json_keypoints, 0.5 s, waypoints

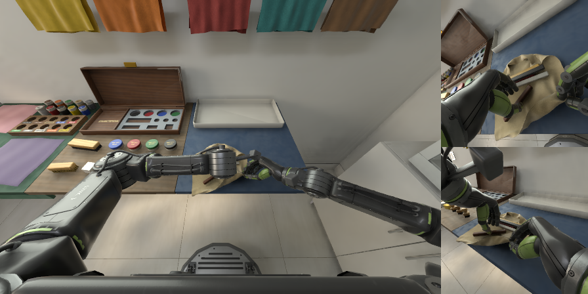R 386 -100 843, -1 68 -73, 95 24 21, 0, tips 16 46 121, 21 58 125, 4 54 124, -12 52 121, -28 55 109. L 415 8 835, 1 0 -100, -96 -28 -1, 28, tips 15 -26 125, 21 -68 126, 4 -68 125, -13 -69 121, -28 -71 110. Base. Head 0 49. Camera 100 -1 1328, 66 0 -75, 0 -100 0
{"right": {"points": [386.7, -182.2, 930.2, 376.3, -102.6, 840.5, 395.2, -97.8, 844.8], "thumb": [16.2, 45.6, 121.5], "index": [20.9, 57.8, 124.6], "middle": [4.0, 54.2, 124.0], "ring": [-12.1, 52.3, 121.1], "little": [-28.0, 54.6, 108.9]}, "left": {"points": [414.0, 8.0, 955.1, 392.6, 1.1, 834.9, 438.3, 14.4, 835.4], "thumb": [15.1, -25.6, 124.8], "index": [21.1, -68.2, 125.6], "middle": [3.8, -68.3, 125.2], "ring": [-12.6, -68.6, 121.5], "little": [-27.7, -70.6, 109.6]}, "base": [0.0, 0.0, 0.000], "head": [0.002, 0.850]}

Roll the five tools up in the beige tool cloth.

{"right": {"points": [386.7, -182.4, 930.4, 376.3, -102.8, 840.7, 395.2, -98.0, 844.9], "thumb": [17.1, 53.6, 118.2], "index": [20.4, 49.9, 121.7], "middle": [4.2, 53.1, 123.2], "ring": [-12.1, 52.2, 121.1], "little": [-27.9, 54.5, 108.9]}, "left": {"points": [405.5, 17.7, 952.1, 386.8, 6.8, 831.8, 428.2, 29.2, 832.5], "thumb": [15.1, -25.8, 124.8], "ring": [-12.6, -68.7, 121.4], "little": [-27.5, -70.5, 109.5]}}
